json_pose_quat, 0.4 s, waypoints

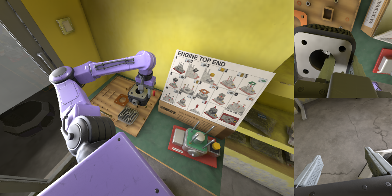R -100 -286 487, -82 0 -57, 0 100 0, 94. L 384 373 1024, 0 -1 -100, 41 -91 1, 36. Base. Head 48 50. Camera 103 59 1489, 43 47 -77, 74 -68 0
{"right": {"position": [-0.100, -0.286, 0.487], "rotation": [0.464, 0.000, -0.886, 0.000], "gripper": 0.094}, "left": {"position": [0.384, 0.373, 1.024], "rotation": [0.003, 0.978, 0.209, 0.000], "gripper": 0.036}, "base": [0.000, 0.000, 0.000], "head": [0.829, 0.872]}

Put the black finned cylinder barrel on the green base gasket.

{"right": {"position": [-0.101, -0.287, 0.486], "rotation": [0.464, 0.001, -0.886, -0.001]}, "left": {"position": [0.399, 0.204, 1.080], "rotation": [-0.003, 0.976, 0.218, 0.002], "gripper": 0.000}}
